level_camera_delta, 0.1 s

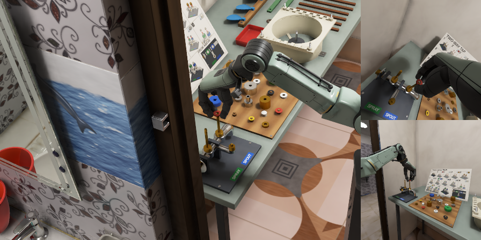R -18 1187 1283, 0 100 0, -85 0 53, 16, tips 19 37 149, 31 72 150, 8 72 150, -13 50 74. Camera 1347, -7 68 73, 99 10 0

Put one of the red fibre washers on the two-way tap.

R500509500500500500485t500505499i500498499m500499500r500500500
